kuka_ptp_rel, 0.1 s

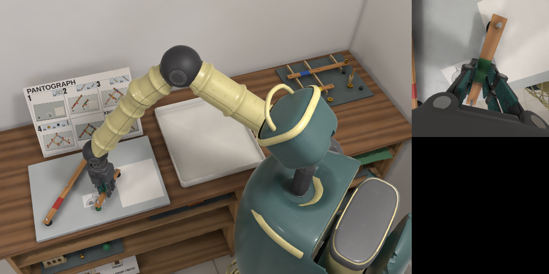R joints 130 -16 23 95 -14 -35 113, 717 112 63, 0 0 -100, -97 -26 0, 21. Torso joints 589. Base. Camera -85 663 1497, 34 -53 -78, -83 -56 1

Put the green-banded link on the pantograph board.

PTP_REL {A1 -0.44, A2 0.14, A3 0.14, A4 -0.39, A5 -0.63, A6 -0.14, A7 0.43}
GRIP(10.2)
SET_torso({t1 -0.9})
